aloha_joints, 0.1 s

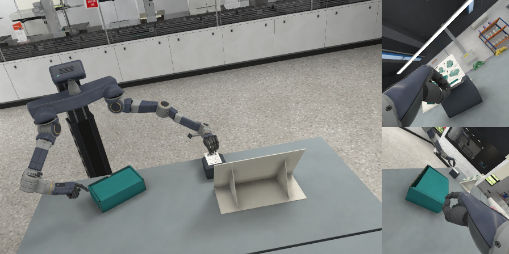R joints 43 63 -41 63 89 -101 -69, 544 -248 928, 4 20 -98, 15 97 20, 0, tips 32 78 94, 28 110 122, 6 40 64, -10 37 59, -22 37 54. L joints 61 70 -103 24 21 63 60, 647 503 883, 77 -33 -54, -50 22 -84, 0, tips 15 -41 124, 21 -54 126, 4 -55 125, -13 -52 122, -27 -51 110. Torso joints 503. Base. Camera 1915 -316 1932, -76 43 -50, 55 82 -14
[1.068, 1.217, -1.798, 0.424, 0.373, 1.108, 1.055, 0.00, 0.015, -0.041, 0.124, 0.021, -0.054, 0.126, 0.004, -0.055, 0.125, -0.013, -0.052, 0.122, -0.027, -0.051, 0.110, 0.750, 1.105, -0.710, 1.100, 1.559, -1.769, -1.205, 0.00, 0.032, 0.078, 0.094, 0.028, 0.110, 0.122, 0.006, 0.040, 0.064, -0.010, 0.037, 0.059, -0.022, 0.037, 0.054, 0.503, 0.000, 0.000, 0.000]

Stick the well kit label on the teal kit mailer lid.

[1.125, 1.261, -1.801, 0.526, 0.361, 1.056, 1.078, 0.00, 0.016, -0.051, 0.120, 0.020, -0.048, 0.124, 0.005, -0.053, 0.124, -0.013, -0.049, 0.121, -0.028, -0.052, 0.110, 0.752, 1.104, -0.710, 1.105, 1.560, -1.770, -1.202, 0.00, 0.032, 0.078, 0.094, 0.028, 0.109, 0.122, 0.006, 0.040, 0.064, -0.010, 0.038, 0.058, -0.022, 0.037, 0.054, 0.503, 0.000, 0.000, 0.000]
